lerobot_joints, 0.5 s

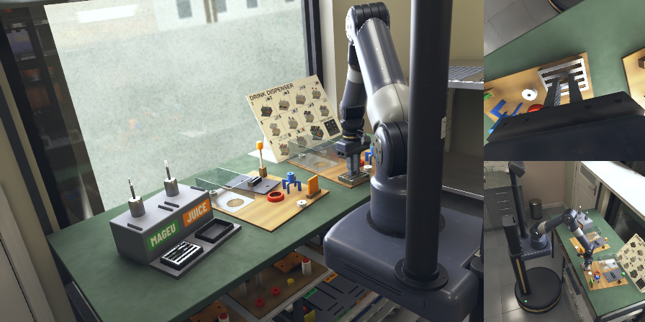R joints 40 55 84 0 41 -33, 427 -311 38, 0 1 -100, 13 99 1, 17. Torso joints 586. Base. Camera -348 718 620, 75 -55 -37, -62 -77 -13
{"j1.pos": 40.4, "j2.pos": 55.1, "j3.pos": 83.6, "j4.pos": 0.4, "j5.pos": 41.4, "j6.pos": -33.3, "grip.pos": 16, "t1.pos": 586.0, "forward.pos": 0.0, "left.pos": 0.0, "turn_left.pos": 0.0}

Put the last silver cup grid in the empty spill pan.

{"j1.pos": 40.0, "j2.pos": 51.3, "j3.pos": 84.3, "j4.pos": 0.4, "j5.pos": 44.5, "j6.pos": -32.8, "grip.pos": 0, "t1.pos": 586.1, "forward.pos": 0.0, "left.pos": 0.1, "turn_left.pos": 0.0}
